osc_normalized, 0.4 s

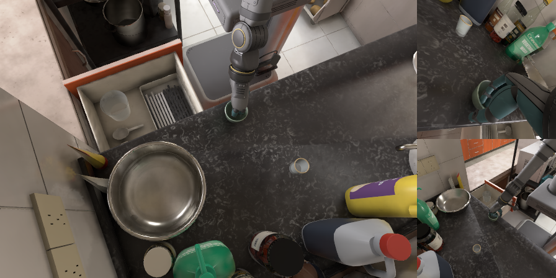R 246 414 238, -5 -7 -100, 54 84 -8, 17, tips 15 5 105, 17 33 96, 4 35 94. Camera 472 628 950, -15 -22 -96, -91 42 5

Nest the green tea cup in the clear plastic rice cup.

[0.001, -0.002, 0.003, 0.000, 0.000, 0.000, 0.97, 0.011, 0.108, 0.006, 0.000, 0.000, 0.000, 0.000, 0.000, 0.000]
